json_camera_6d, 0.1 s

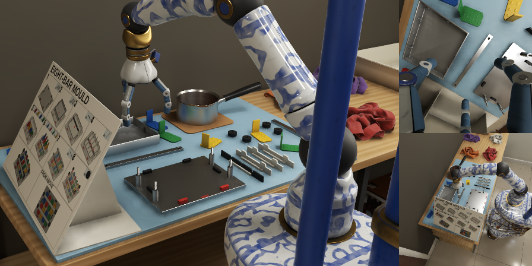R -155 -60 1458, -2 86 50, 59 42 -69, 120, tips 0 -68 147, 59 34 147, -59 34 147. Base. Camera 701, 4 -91 -41
{"arm": {"position": [-0.155, -0.060, 1.458], "rotation": [0.810, -0.284, 0.513, 0.586, 0.417, -0.694], "gripper": 0.120, "thumb": [0.000, -0.068, 0.147], "index": [0.059, 0.034, 0.147], "middle": [-0.059, 0.034, 0.147]}, "base": [0.000, 0.000, 0.000]}

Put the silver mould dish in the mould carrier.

{"arm": {"position": [-0.189, -0.065, 1.501], "rotation": [0.806, -0.304, 0.508, 0.591, 0.448, -0.670], "gripper": 0.120, "thumb": [0.000, -0.068, 0.147], "index": [0.059, 0.034, 0.147], "middle": [-0.059, 0.034, 0.147]}, "base": [0.000, 0.000, 0.000]}
